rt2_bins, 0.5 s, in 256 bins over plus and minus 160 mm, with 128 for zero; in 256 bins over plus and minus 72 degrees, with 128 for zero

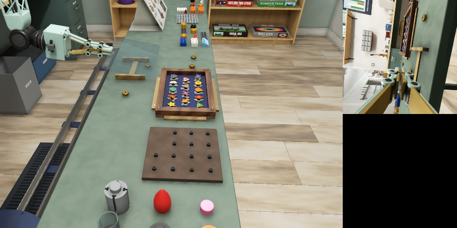R 727 106 90, 66 -73 -16, -10 12 -99, 2. Base. Camera 124 -867 589, 57 57 -60, 70 -71 0

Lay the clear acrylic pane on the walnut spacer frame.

0 132 29 133 128 128 128 255 128 128 128
